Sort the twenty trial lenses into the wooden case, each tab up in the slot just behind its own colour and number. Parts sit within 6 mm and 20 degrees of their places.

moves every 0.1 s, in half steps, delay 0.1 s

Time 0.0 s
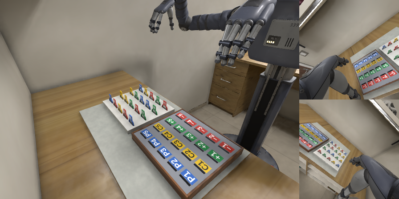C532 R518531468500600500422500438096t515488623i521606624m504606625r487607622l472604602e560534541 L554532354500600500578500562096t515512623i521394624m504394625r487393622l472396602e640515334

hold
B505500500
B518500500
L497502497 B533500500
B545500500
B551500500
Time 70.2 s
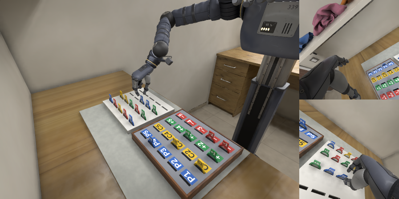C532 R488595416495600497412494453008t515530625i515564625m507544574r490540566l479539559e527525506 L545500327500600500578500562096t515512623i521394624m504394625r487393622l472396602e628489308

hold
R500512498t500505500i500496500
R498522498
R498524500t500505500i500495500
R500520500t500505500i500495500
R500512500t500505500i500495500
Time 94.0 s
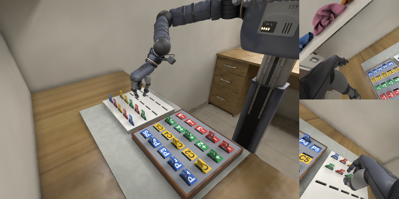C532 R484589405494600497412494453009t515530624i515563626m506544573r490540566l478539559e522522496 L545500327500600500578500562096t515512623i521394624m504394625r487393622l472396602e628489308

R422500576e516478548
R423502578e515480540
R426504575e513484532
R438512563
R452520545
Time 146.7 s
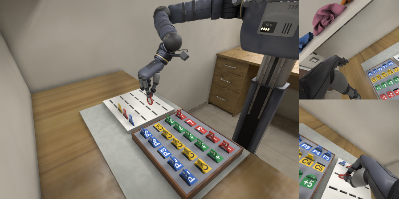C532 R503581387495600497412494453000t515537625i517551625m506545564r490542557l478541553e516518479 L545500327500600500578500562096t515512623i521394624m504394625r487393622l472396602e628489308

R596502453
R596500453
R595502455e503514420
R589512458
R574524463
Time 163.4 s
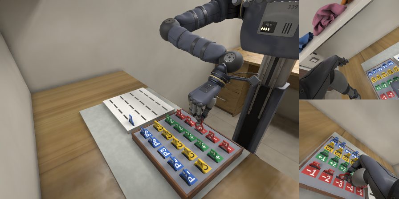C532 R543593360495600497412494453000t515539625i516553626m507545564r490542558l478540553e523529439 L545500327500600500578500562096t515512623i521394624m504394625r487393622l472396602e628489308

R502510500
R500510500t503509497r500501499l500501500
R500512500
R500512500
R500512500
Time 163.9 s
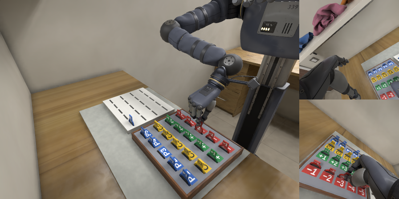C532 R543596360495600497412494453000t516539625i516553626m507545564r490542557l478541552e523531438 L545500327500600500578500562096t515512623i521394624m504394625r487393622l472396602e628489308

R500510500
R500510500
R500510500
R500508500
hold
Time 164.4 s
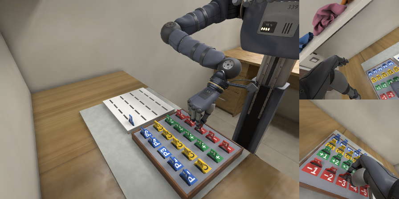C532 R543599360495600497412494453000t516539625i516553626m507545564r490543557l478541552e524532439 L545500327500600500578500562096t515512623i521394624m504394625r487393622l472396602e628489308

hold
R502500502t502507498i501493498
Rt500503499i500498499
Rt500499500i500501500
Rt500498500i500502500
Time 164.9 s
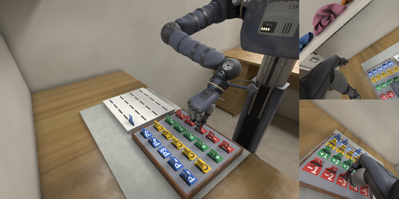C532 R543599360495600497412494453000t515538625i516553626m507545564r490543557l478541552e524532439 L545500327500600500578500562096t515512623i521394624m504394625r487393622l472396602e628489308

R500496500t501498500i500505500
R500490500t501497499i499507500
R497472503t500492499i498514499m500499504r500498503l500500502
R489456505t500494499m500499507r500497504l500500503e489470506
R457456511t499497500i499507499m500499504r500498506l501498505e481466527
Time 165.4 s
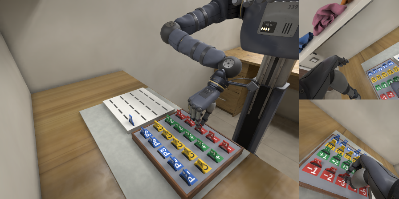C532 R543595360495600497412494453006t516531624i516560625m507544566r490541559l478541553e522529439 L545500327500600500578500562096t515512623i521394624m504394625r487393622l472396602e628489308

R425468520i500501500m500500502r500500505e476468550
R403484525m500500502l500500502e475472565
R395494527r500500502l500500502e481480563
R394500529r500500502e485480561
R394500529m499500502
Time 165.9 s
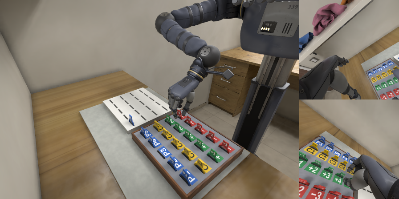C532 R520589366495600497412495453009t515530624i515564625m507544571r490540565l478540558e517522455 L545500327500600500578500562096t515512623i521394624m504394625r487393622l472396602e628489308

R393498527m499500502
R395498527m500500502
R394502529m500500502
R398506528e498488527
R415512523
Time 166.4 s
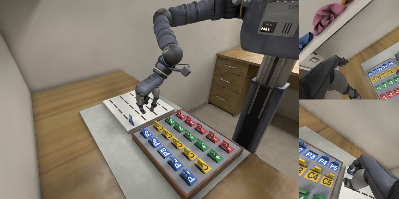C532 R490589374496600497412495453009t515530624i515564625m506543574r490540566l479539559e516519466 L545500327500600500578500562096t515512623i521394624m504394625r487393622l472396602e628489308

R436518516
R465522510
R488520503
R498514500
R500506500
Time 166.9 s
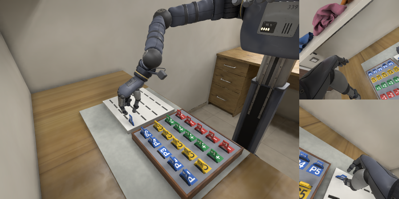C532 R478594377496600497412495453009t515530624i515564625m506543574r490540566l479539559e516521466 L545500327500600500578500562096t515512623i521394624m504394625r487393622l472396602e628489308

hold
R502500500
hold
hold
R500512500t500504500i500498500
R498524500t500505500i500497500
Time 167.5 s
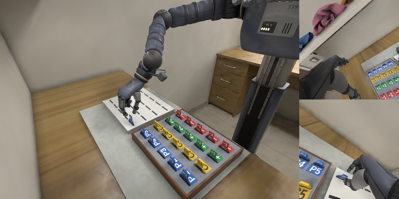C532 R478596377495600497412494453008t515530624i515564625m506543574r490540566l479539559e516522465 L545500327500600500578500562096t515512623i521394624m504394625r487393622l472396602e628489308

R498524500i500497500
R500518500t500504500i500496500
R502512500t500504500i500496500
R500508500t500504500i500496500
R500502500t500504500i500496500
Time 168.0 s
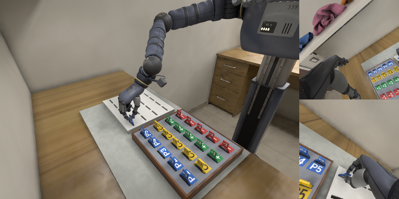C532 R478600377495600497412494453000t515537624i516558625m506543574r490540566l479539559e516524465 L545500327500600500578500562096t515512623i521394624m504394625r487393622l472396602e628489308

R500498500t500504500i500496500
R500492500t500504500i501496500
R500482502t500501500i500499500
R502464500t501505498i501495498m500500499r500500499
R503446495t501507497i501493497m500500497r500500497l500500497e495470503
